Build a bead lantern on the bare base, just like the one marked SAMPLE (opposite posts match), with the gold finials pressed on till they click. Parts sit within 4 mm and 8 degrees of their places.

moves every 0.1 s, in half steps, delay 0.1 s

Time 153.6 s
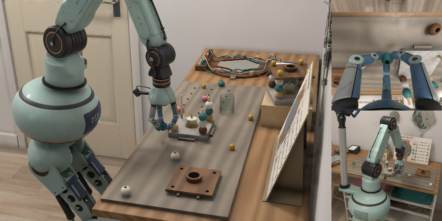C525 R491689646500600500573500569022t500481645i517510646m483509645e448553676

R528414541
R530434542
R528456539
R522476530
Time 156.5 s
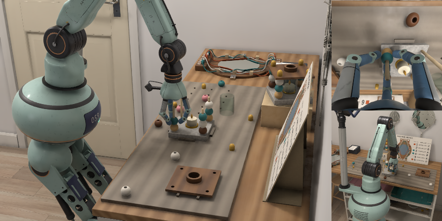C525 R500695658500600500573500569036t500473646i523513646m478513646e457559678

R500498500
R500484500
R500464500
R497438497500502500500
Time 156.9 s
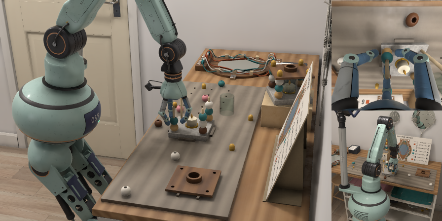C525 R500693658500600500573500569043t500470646i526514646m475515646e455556679

R494418488500506500500
R487420466500510500500
R478436444500512502500
R468462423500514502500
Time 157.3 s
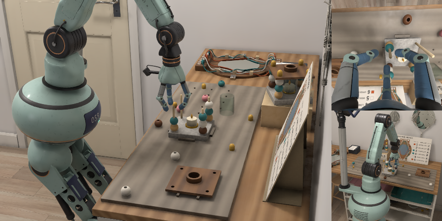C525 R497676653500600500576500565044t500470646i526515646m474515646e444549681

R463486410500514500500
R462502405500514500500
R461508403500514502500
R462514403498514502500
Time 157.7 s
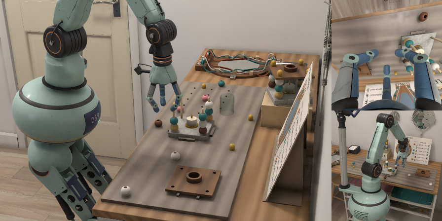C525 R489673633500600501583499556044t500470646i526515646m474515646e442551673

R464520406498514500500
R464524408500514500500
R462526405500512502500
R462526405498512502500
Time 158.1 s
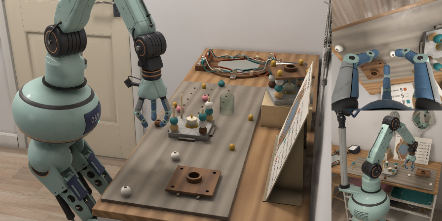C525 R481678612500600501588499547044t500470646i526515646m474515646e443556661

R462526405498514500500
R464526408498514500500
R464526408498514502500
R464526408498514502500
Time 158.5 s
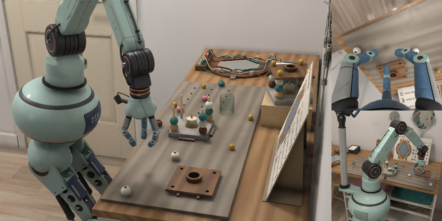C525 R473684591500600501593500538044t500470646i526515646m474515646e442565647

R462526407498514500500
R465528412498514500500
R470530424498514500500
R481534449498510500500
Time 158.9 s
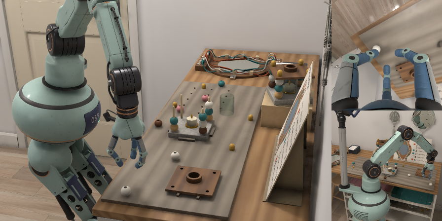C525 R465690571500600501596500528044t500470646i526515646m474515646e439576635

R489532475498506500500
R496526491498504500500
R500518500
R502510500
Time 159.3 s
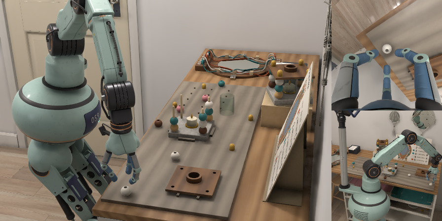C525 R463696566500600500597500523044t500470646i526515646m474515646e439580631

hold
hold
hold
hold
R500512502t500504500i496498500m503498500
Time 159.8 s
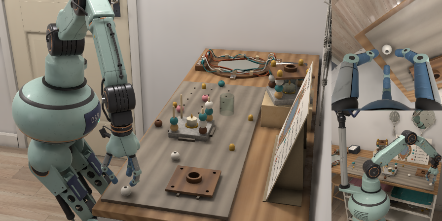C525 R463697566500600500597500523043t500470646i526515646m475515646e439580631

R497528503
R497540503m503498500
R500542502t500503499i496498499m504497499
R500532500t500504500i497499500m503498500
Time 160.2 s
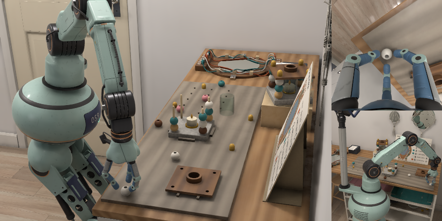C525 R462705567500600500597500523035t500474646i522512646m478513646e440584629

R500518500t500504500i497499500m503498500
R500508500t500505499i494497498m506496498
Rt500503500i497498500m503498500
R500500500t500504501i497498501m503498501
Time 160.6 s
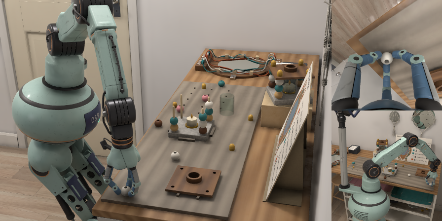C525 R462707567500600500597500523026t500479646i518511646m482510646e441586628

Rt500501500i499499500m502499500
Rt500506497i492495496m508495496
Rt500510494i486492492m514492491
Rt500511494i486492492m515492491
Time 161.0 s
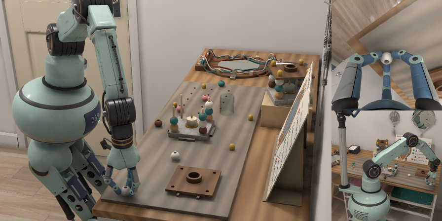C525 R462707567500600500597500523023t500480646i517510645m483509646e441586628

Rm513493493
hold
hold
R500488500
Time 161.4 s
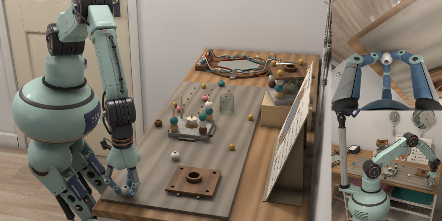C525 R462707567500600500597500523023t500480645i517510645m484510645e441586628

R503472507
R512462529
R523456554
R532452575
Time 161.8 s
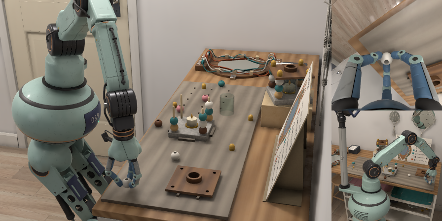C525 R466698575500600500597500523023t500480645i517510645m484510645e441578634

R535452588
R538454595
R538454593
R538454593t500510496m512492494
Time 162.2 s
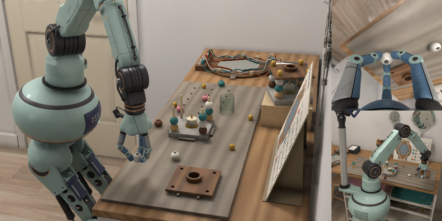C525 R473689593500600499597500523023t500480645i517510645m484510645e443565648

R538454595
R538454595
R540452593
R540454593
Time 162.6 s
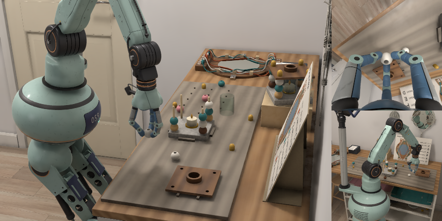C525 R482679613500600499597500523023t500480646i517509645m483509645e443555664

R538460595
R539466597
R541474598
R543484602502500500500
